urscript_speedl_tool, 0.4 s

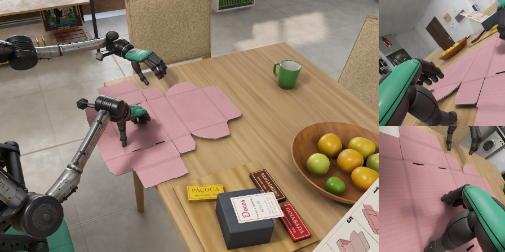R -165 821 917, 8 100 4, 28 -6 96, 94, tips 15 -9 124, 21 98 126, 4 101 125, -13 102 122, -28 101 104. L -113 792 1181, 54 76 -36, -63 65 43, 70, tips 15 -4 124, 21 -90 126, 4 -89 125, -12 -90 122, -28 -92 108. Base. Camera 1591, 2 65 76, 100 -3 0

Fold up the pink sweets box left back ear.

speedl(in_tool([0.003, 0.001, -0.002, -0.19, -0.22, 0.00]), a=5) # right
rq_move(10) # right
set_thumb([0.001, 0.003, 0.001]) # right
set_index([0.002, 0.003, 0.000]) # right
set_middle([0.000, 0.000, 0.000]) # right
set_ring([0.000, 0.000, 0.000]) # right
set_little([0.000, 0.000, 0.000]) # right
speedl(in_tool([0.004, -0.003, 0.002, 0.00, 0.00, 0.00]), a=5) # left
rq_move(69) # left
set_thumb([0.000, 0.000, 0.000]) # left
set_index([0.000, 0.000, 0.000]) # left
set_middle([0.000, 0.000, 0.000]) # left
set_ring([0.000, 0.000, 0.000]) # left
set_little([0.000, 0.000, 0.000]) # left
set_base([0.000, 0.000, 0.000])
